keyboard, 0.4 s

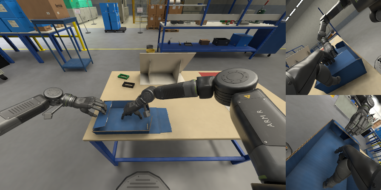R -71 519 327, -1 100 1, -100 -1 -1, 73, tips 15 -14 122, 15 104 124, 6 44 74, -10 40 66, -21 39 59. L -247 455 314, 45 89 1, -89 45 -1, 53, tips 15 -13 124, 21 -81 125, 4 -80 124, -12 -82 122, -28 -84 109. Base. Head 0 39. Camera 531, 0 70 72, 100 0 0

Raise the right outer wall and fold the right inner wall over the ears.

R> x15 L> d4 f13 j9 x8 thumb 0 -7 0 index 0 4 0 middle 0 3 0 ring 0 1 0 little 0 3 0
